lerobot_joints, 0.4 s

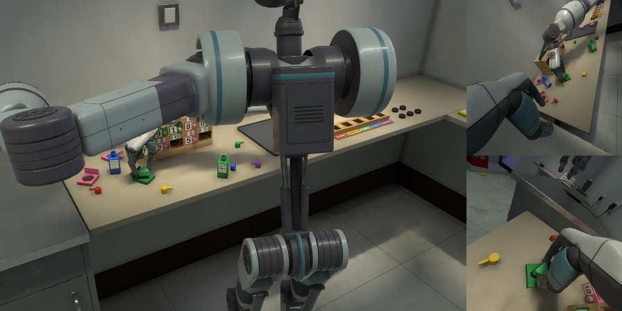R joints 77 -7 -87 83 78 -60 -32, 418 414 50, -1 0 -100, -44 90 0, 16, tips 21 33 153, 23 83 154, 9 56 79. L joints 105 141 -98 125 114 -52 -49, 205 631 234, 0 0 -100, -93 36 0, 27, tips 21 -25 153, 22 -90 155, 9 -55 93. Torso joints 509. Camera -1004 349 897, 85 -16 -49, -18 -98 2
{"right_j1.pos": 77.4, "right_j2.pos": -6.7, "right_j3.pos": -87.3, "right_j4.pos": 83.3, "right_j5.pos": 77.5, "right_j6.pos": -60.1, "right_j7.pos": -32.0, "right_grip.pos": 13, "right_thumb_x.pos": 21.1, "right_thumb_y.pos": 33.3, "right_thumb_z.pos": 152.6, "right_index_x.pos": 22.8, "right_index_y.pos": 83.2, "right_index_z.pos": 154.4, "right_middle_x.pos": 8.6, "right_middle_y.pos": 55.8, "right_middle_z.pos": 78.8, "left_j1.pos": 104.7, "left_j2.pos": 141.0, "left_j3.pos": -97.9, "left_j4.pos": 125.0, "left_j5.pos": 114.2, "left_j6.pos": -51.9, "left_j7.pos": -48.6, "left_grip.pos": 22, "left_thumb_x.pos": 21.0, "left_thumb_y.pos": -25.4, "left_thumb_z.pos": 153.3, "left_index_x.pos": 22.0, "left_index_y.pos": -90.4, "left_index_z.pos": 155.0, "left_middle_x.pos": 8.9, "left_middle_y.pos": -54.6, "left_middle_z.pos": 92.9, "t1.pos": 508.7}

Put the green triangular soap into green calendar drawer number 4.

{"right_j1.pos": 76.3, "right_j2.pos": -6.7, "right_j3.pos": -87.8, "right_j4.pos": 82.2, "right_j5.pos": 77.1, "right_j6.pos": -59.2, "right_j7.pos": -33.2, "right_grip.pos": 14, "right_thumb_x.pos": 21.2, "right_thumb_y.pos": 32.2, "right_thumb_z.pos": 152.6, "right_index_x.pos": 22.7, "right_index_y.pos": 84.3, "right_index_z.pos": 154.4, "right_middle_x.pos": 8.6, "right_middle_y.pos": 55.8, "right_middle_z.pos": 78.7, "left_j1.pos": 104.7, "left_j2.pos": 141.0, "left_j3.pos": -97.9, "left_j4.pos": 125.0, "left_j5.pos": 114.2, "left_j6.pos": -51.9, "left_j7.pos": -48.5, "left_grip.pos": 22, "left_thumb_x.pos": 21.2, "left_thumb_y.pos": -25.8, "left_thumb_z.pos": 153.7, "left_index_x.pos": 21.4, "left_index_y.pos": -89.8, "left_index_z.pos": 154.9, "left_middle_x.pos": 8.9, "left_middle_y.pos": -54.7, "left_middle_z.pos": 92.9, "t1.pos": 508.7}
